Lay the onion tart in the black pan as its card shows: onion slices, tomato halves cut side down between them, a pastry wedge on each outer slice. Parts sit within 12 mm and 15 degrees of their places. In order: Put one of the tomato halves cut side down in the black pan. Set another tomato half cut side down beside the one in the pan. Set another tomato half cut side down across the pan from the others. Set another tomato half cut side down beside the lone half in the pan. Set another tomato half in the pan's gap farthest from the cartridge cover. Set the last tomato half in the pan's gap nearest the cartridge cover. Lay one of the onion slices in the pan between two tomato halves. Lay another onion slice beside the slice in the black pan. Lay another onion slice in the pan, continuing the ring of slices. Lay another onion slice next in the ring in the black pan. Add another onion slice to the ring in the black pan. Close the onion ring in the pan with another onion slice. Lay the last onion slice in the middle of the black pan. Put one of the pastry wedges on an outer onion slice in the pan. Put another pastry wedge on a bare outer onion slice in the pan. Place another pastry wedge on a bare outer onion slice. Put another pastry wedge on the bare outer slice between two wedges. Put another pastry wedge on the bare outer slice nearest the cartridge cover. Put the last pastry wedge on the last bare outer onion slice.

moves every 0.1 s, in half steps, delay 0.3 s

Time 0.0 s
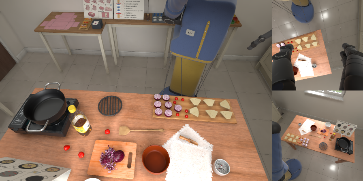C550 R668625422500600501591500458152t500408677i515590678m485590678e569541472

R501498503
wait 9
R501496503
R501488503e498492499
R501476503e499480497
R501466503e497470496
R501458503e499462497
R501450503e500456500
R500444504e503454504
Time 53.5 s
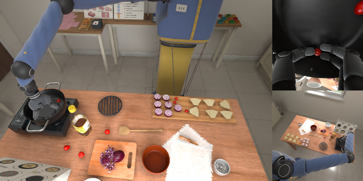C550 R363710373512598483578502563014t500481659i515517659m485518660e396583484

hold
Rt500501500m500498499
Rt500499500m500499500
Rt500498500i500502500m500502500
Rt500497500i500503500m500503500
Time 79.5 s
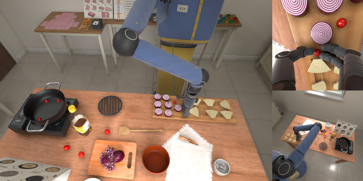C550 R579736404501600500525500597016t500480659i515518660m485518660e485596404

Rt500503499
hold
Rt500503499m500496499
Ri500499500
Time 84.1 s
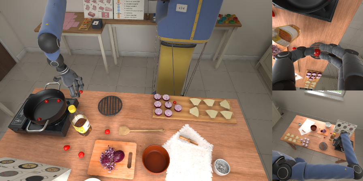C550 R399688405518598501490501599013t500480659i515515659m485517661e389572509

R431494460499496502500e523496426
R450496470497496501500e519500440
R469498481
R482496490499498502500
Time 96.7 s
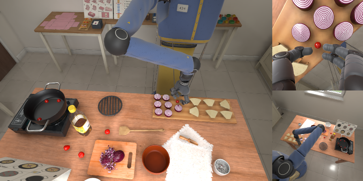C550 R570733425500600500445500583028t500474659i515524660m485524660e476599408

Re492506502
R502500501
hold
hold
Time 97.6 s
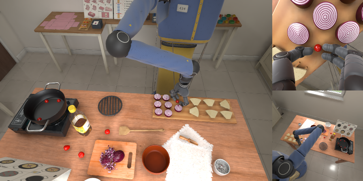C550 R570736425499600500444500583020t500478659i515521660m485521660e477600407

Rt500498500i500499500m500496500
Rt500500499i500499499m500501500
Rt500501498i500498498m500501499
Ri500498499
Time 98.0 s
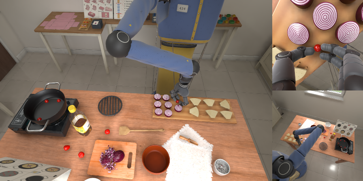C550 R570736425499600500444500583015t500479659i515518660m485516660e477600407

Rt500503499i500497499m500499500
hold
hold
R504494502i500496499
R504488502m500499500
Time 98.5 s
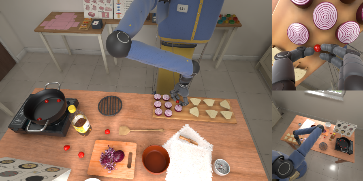C550 R570737425499600500444500583015t500480658i515518660m485517659e477600407

R502480501
R501472503
R496456503500502500500
R483444502
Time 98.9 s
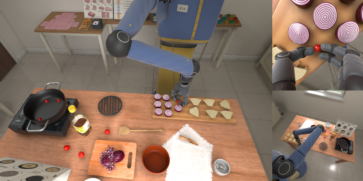C550 R570735425499600500444500583014t500480658i515518660m485516659e476599407

R448444499501504503500
R415454497501506503500e413452539
R398462494501506503500
R394466494501506503500
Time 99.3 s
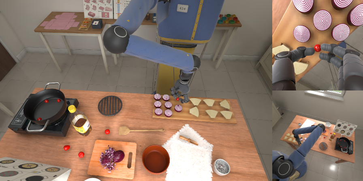C550 R567725425499600500445500584014t500480658i515518660m485515659e470591410

R396470498501506503500e395464566
R397468496501508503500e402464569
R397470496500508504500e405466573
R395470495500508504500e409468578
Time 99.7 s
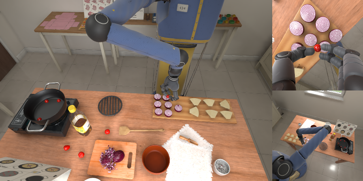C550 R544718423498600500449499586014t500480658i515518660m485515659e447582422

R395474497500508504500e413476582
R393472496500508504500e411478590
R393472496500508504500e420480591
R393474496500508504500e426484592
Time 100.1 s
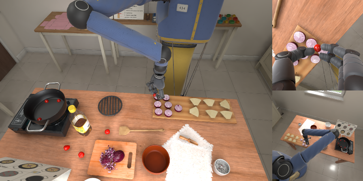C550 R521712421496600500455499589014t500480658i515518660m485515659e428575438

R395474497500510504500e430484594
R395474495500510504500e438486591
R394474494500508504500e446490589
R395476497500508504500e451494589
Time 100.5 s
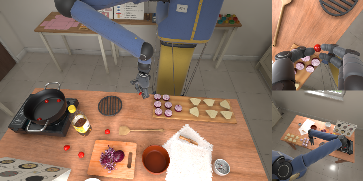C550 R497706420495600500460498592014t500480658i515518660m485515659e411570458

R395474495498510504500e456496588
R395476495497510505500e461500583
R392476493499510506500e467500576
R392476493500510504500e471506573
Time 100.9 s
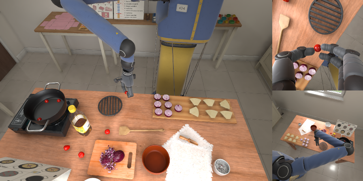C550 R473702418493600500466498594014t500480658i515518660m485515659e400568478

R396476490500510504500e475506566
R396478490499510506500e480506557
R394480489499510506500e483508552
R395478488499510506500e486506547
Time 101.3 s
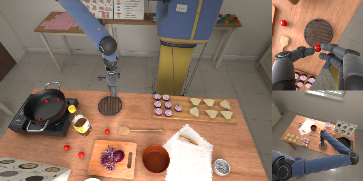C550 R449697416491600499474498596014t500480658i515518660m485515659e393569494

R393478487497510505500e490506538
R393480487498510504500e491504536
R397482484498508504500e496502520
R393482482499508506500
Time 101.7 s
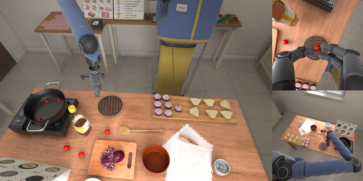C550 R425693413488599499481498598014t500480658i515518660m485515659e390570505

R394482481499508506500
R397486480497508505500
R395486479497508505500e501500494
R395486479499508506500e504494484
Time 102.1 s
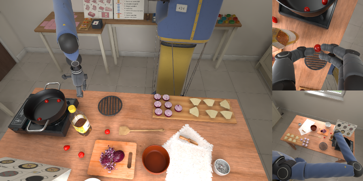C550 R401689409486599500487499599014t500480658i515518660m485515659e389570509

R397486475497508505500e507496472
R396488473497508505500
R396488470497508505500
R398492469497508505500
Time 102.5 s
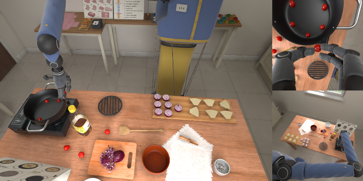C550 R378687403485599500493499600014t500480658i515518660m485515659e390569507

R399492467497506505500
R402494467498506504500e522502427
R417496468498506504500
R436494471499504506500
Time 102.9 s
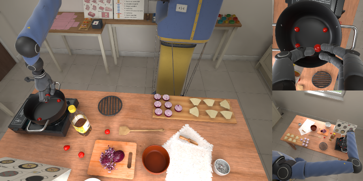C550 R354686396483599499499501600014t500480658i515518660m485515659e392569498

R457496483499504506500
R475496491497504505500t500502500i500495498
R490496497
hold
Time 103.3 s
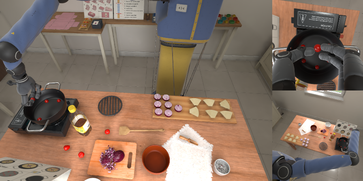C550 R337686390482598500503501600014t500480658i515518660m485515659e396570487

R504496500
hold
hold
hold
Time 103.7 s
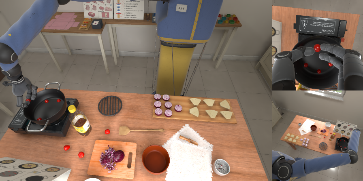C550 R334686389480598499505502600014t500480659i515517660m485515659e396570486

hold
hold
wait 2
R505494503t500504498m500499500
hold
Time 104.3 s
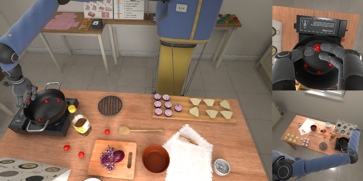C550 R334686388480598499504502600014t500480659i515517660m485515659e396570486

hold
hold
R502520505501502503500e503530486
R501546507499502506500e500546484
R501572507500500509500
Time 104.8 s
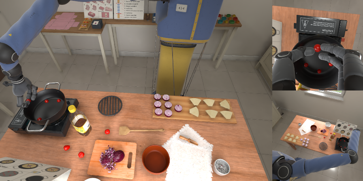C550 R334686389480598499504502600013t500480659i515517660m485514659e396570486

R503582504500500509500
R503574504e503554481
R504554502e502552485
R503534504
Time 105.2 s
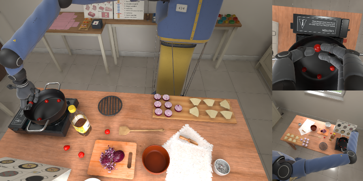C550 R334698389476597499505502600013t500480659i515517660m485514659e396578485

R505520503
R505506503
R504504502
hold
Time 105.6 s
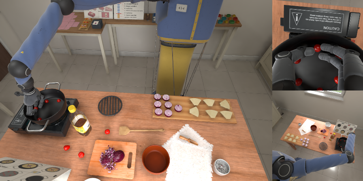C550 R333710389474597499505502600013t500480659i515517660m485514659e396585484

hold
R504496502
hold
Rt500502499i500497499
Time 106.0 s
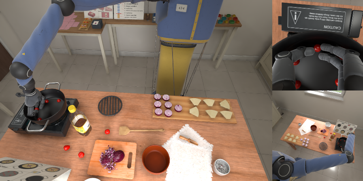C550 R333711389474597499505502600013t500480659i515517660m485514659e396585484

Rt500501499i500499499
Rt500499500i500501500m500501500
Rt500497500i500502500m500503500
Rt500496500i500504500m500504500
Rt500496500i500505500m500505500
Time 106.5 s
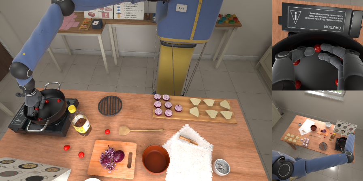C550 R333711389475597499505502600013t500480659i515518660m485514659e396585484

hold
Rm500503501
Rm500502501
Rm500502501
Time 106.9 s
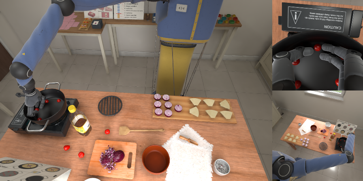C550 R334711389475597499505502600022t500476659i515522660m485519658e396585484

hold
R504488502
R504478502
R503458504m500502501
R503438504t500501500
R503412504i500499500
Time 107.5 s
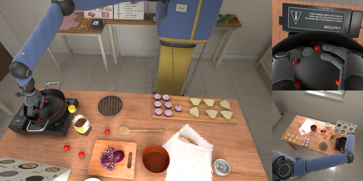C550 R334709389474597499505502600024t500475659i515523660m485521659e396584485

R505398503
R505404503
R504424502
R502456501
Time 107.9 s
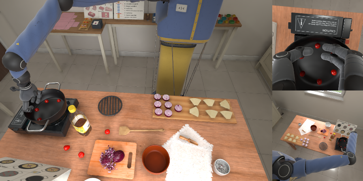C550 R334693389474597498505503600024t500476659i515523660m485522660e394577489

hold
hold
hold
Ri500501500m500501501
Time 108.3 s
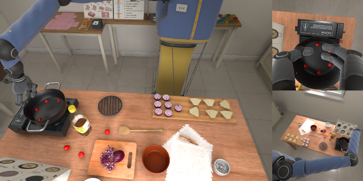C550 R334683389474597499505503600024t500476659i515522660m485522660e394574490

Rt500492508i500508507m500508508
Rt500474518i500529518m500529518
Rt500448518i500546518m500546518
Rt500445508i500551509m500551509
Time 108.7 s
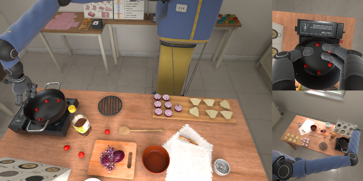C550 R333683389474597499505502600028t500474661i515525662m485524663e394574490

Rt500462500i500534501m500534501
Rt500482497i500518498m500518498
Ri500510498m500511498
hold
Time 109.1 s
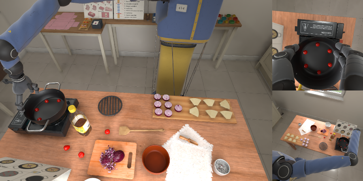C550 R333683389474597499505502600143t500414678i515580680m485580680e394574490

R506496506t500504499i500497499m500497499
R521496512t500512500i500489500m500488500
R538494519t500512500i500489500m500489500
R558494527499500497500t500510500i500489500m500489500
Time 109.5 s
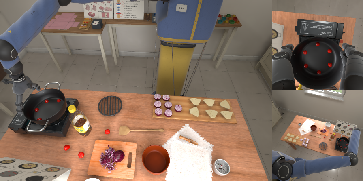C550 R334683389474597499505502600152t500410677i515588678m485588678e394574490

R574496532t500507500i500489500m500489500e490498535
R588498535t500506500i500489500m500489500
R602500535500500496500t500506500i500489500m500489500
R606504536t500507500i500489500m500489500
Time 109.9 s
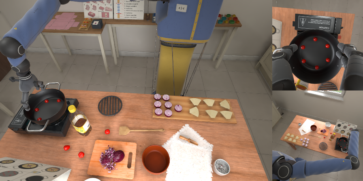C550 R345683395475597498505503600125t500424677i515572678m485572679e391573499

R608504532503500495500t500507500i500489500m500489500
R610506529503500495500t500508500i500489500m500489500e497504514
R609508526501500494500t500509500i500489500m500489500e498504508
R611508522t500509500i500489500m500489500e499504502
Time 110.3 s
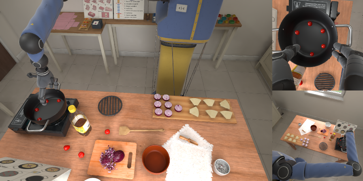C550 R367683402476597498505503600103t500433677i515558678m485559678e389575509

R612508521501498494500t500509500i500490500m500490500e501504494
R613510519t500509500i500495500m500495500e502504488
R611512518501500494500t500509500i500497500m500496500e503500486
R613512514501500494500m500499500
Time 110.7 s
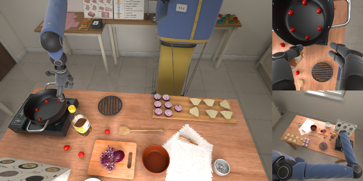C550 R390686407479598498505503600079t500444677i515545678m485545678e388575511

R611512511501500494500t500501499i500496499m500496499
R613512510501500494500t500503500i500499500m500499500
R611514511501500494500t500502500i500499500m500499500
R612514507501498494500t500505500i500497500m500497500e512496454
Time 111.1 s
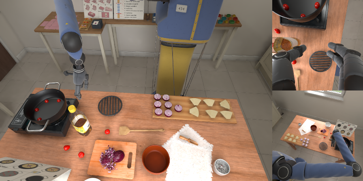C550 R414689410481598498505503600067t500452677i515542678m485542678e389575507

R613516505501498494500t500501500i500500499m500500499e518476443
R612514505501500494500t500503500i500501500m500501500e522472439
R612516505501500494500e521492441
R610516504e524502436
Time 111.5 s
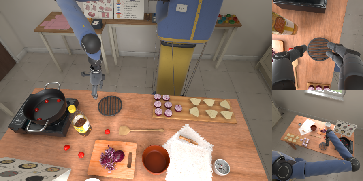C550 R437692412484599499504502600062t500455677i515539678m485540678e392572496

R611516502501500494500e529504431
R611518502501500494500e528506433
R610516499498498495500e534508430
R610518499500498496500e539510425
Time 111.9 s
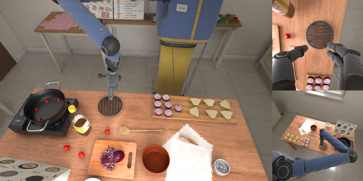C550 R461697413487599499504501600062t500457677i515541678m485541678e399570480

R610518499501500494500e543514426
R611518497e543514426
R609518496498500495500e550518427
R609520496500498496500e555522425
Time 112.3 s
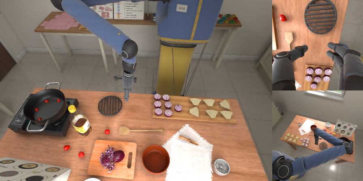C550 R485701413490600500504501600062t500457677i515541678m485541678e408572462

R609518496500498496500e556522428
R609518494500500496500e559524430
R609520494498500495500e562524434
R609522494e569524433
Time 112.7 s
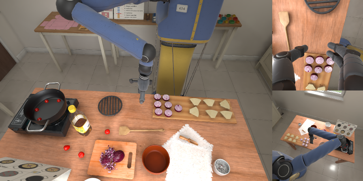C550 R508706412493600500503501600062t500457677i515541678m485541678e422575444

R610518492500500496500e571528437
R609520494500500496500e577532440
R609520494e578532442
R610520492500498496500e583530445
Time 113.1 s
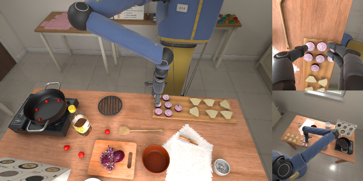C550 R532711410495600500504500600062t500457677i515541678m485541678e440580427

R607522493500498496500e577530451
R593518492e567530462
R574514495497500496500e548524474
R549508498
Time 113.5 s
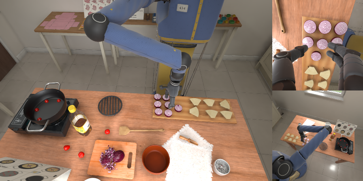C550 R555716409498600500503500600062t500457677i515541678m485541678e459586415

R533504498499500497500
R517500498
hold
R504498502
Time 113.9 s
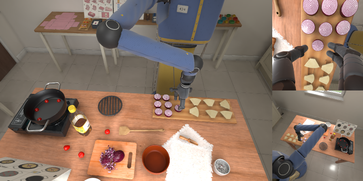C550 R567718407499600500503500600062t500457677i515541678m485541678e469589410

hold
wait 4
R501500503
hold
R502498501
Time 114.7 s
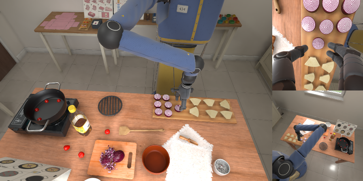C550 R567718407500600500503500600062t500457677i515541678m485541678e469590410

hold
hold
R503514504
R503530504
R503536504
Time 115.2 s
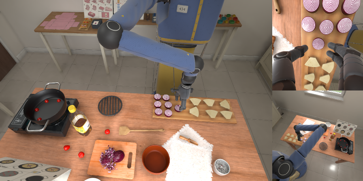C550 R567719407500600500503500600062t500457677i515541678m485541678e469590410

R502534501500500500500
R502532501
R501526503
R502516501
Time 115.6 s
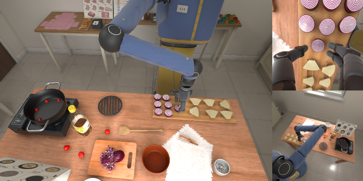C550 R567726407500600500503500600062t500457677i515541678m485541678e470596410

R502508501
R504504502
hold
hold
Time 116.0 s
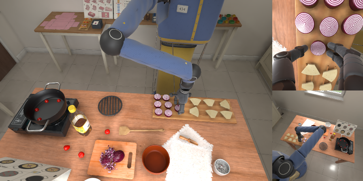C550 R567731407500600500503500600062t500457677i515541678m485541678e470599410

hold
Rt500509500i500492500m500491500
Rt500502500i500498500m500498500
Rt500505499i500496499m500496499
Rt500506500i500495500m500495500
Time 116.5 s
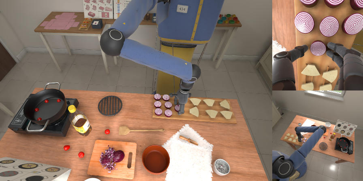C550 R567731407500600500503500600058t500459677i515540678m485540678e470599410

Rt500505500m500495500
Rt500501500i500496500m500496500
Rt500502499i500499499m500499499
R502498501t500506498i500497499m500497499
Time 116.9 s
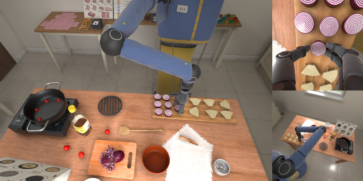C550 R567731407500600500503500600047t500465677i515534678m485535678e470599410

hold
hold
R504488502
R504476502
R502458501500496500500
